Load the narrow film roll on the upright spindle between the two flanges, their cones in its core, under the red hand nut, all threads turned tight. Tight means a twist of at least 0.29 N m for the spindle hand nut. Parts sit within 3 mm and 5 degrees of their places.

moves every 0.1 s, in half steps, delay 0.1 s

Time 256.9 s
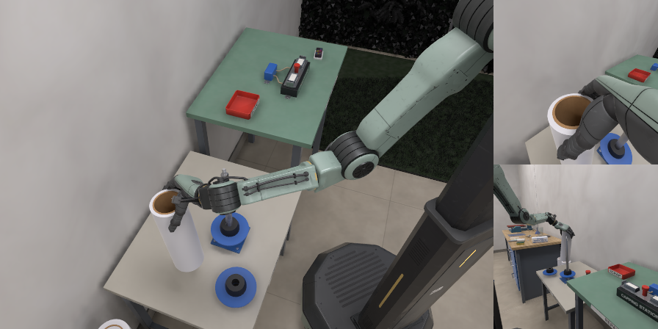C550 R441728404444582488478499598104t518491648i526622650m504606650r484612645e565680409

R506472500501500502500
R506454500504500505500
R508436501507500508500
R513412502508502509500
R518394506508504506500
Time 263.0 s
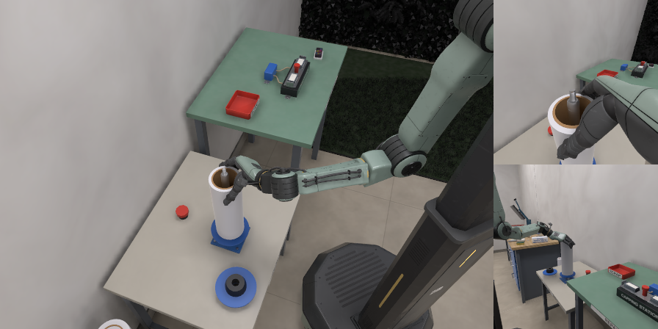C550 R480742435437578503491489599105t518492648i526624650m504607651r484612645e605698424

hold
hold
hold
hold
R501502502500500500500t503523503i499488503m501492500
Rt501508502i500496501m500497500
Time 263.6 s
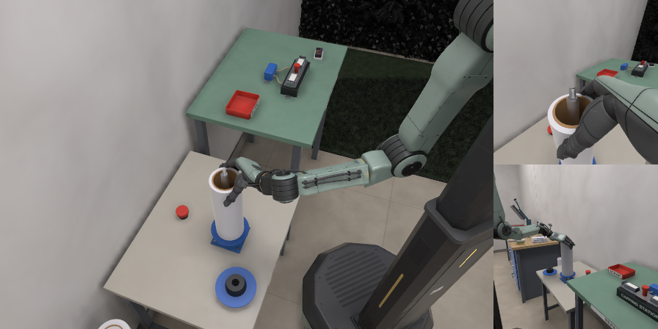C550 R479743435437577503491488599105t519491648i527624649m504607651r484612645e605698424

Rt499500500i500501500m500501500
Rt499500500r500501500
Rt500501501m500501500r500502500
Rt500501501i500501500m500501500
Rt500500501i500503498m500504500r500504500
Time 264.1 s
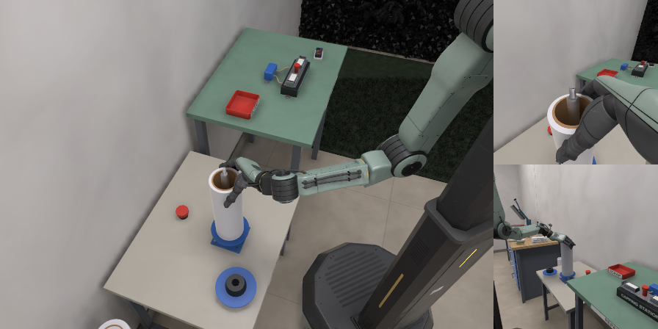C550 R480743435437578503491488599114t519485647i527627649m504610651r483614645e605698424

Rt500499500i500509495m500510499r500508500
Rt501499500i500508495m501514499r500511500
Ri500504498m501514499r500509500
Ri500498501m501508499
R507496499t500501500i500495503
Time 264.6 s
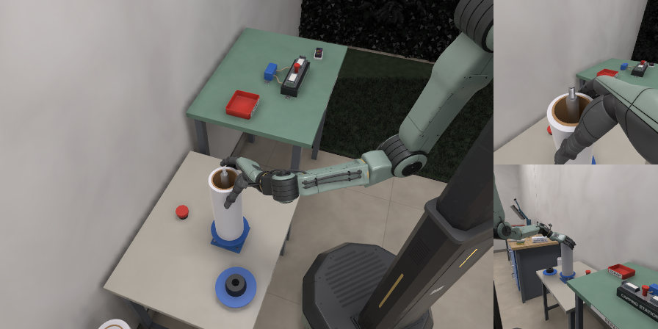C550 R480743435437578503491489599115t520484646i527634644m505625650r483625645e605698424

R516494500m501500500
R531490499t500501500i500496502
R546484498t500501500i500497502
R558480497t500502501i500497502
R565478496i500497502
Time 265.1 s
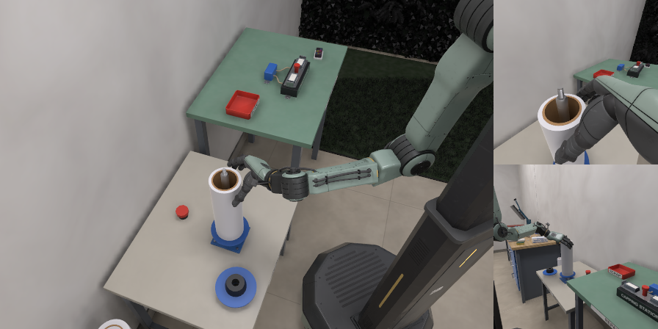C550 R490739435437578503491489599115t520486647i527628648m506626650r483626645e615699427

R561480497
R550484497
R536490498
R520494499
R507496499
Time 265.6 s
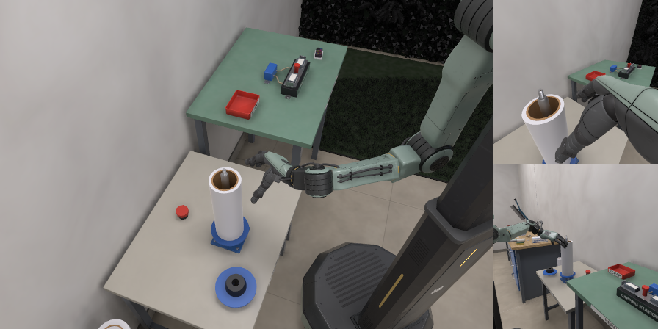C550 R502736434437578503491489599115t520487647i527624650m506626650r483626645e625699430

hold
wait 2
R501500502
hold
R500500500i501502500r500490501
Ri503502500m501500500r500462496
